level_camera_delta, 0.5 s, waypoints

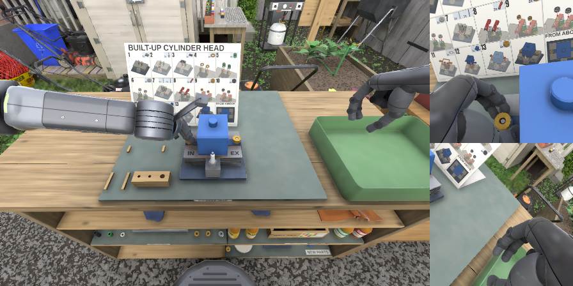R 326 248 298, 1 100 0, -25 0 97, 26, tips 15 27 124, 24 67 125, 6 67 125, -10 40 66, -21 39 60. L -82 399 387, 32 94 13, 39 -1 -92, 23, tips 27 -30 124, 24 -68 126, 4 -67 122, -10 -41 57, -22 -41 51. Base. Head 0 45. Camera 495, 0 73 68, 100 0 0

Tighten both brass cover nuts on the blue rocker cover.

R500500500500500500499t500500500i500500500m500500500l500500500 L499500500501469500496t488498501i499508500m502495503r500501509l501502508 B500500500
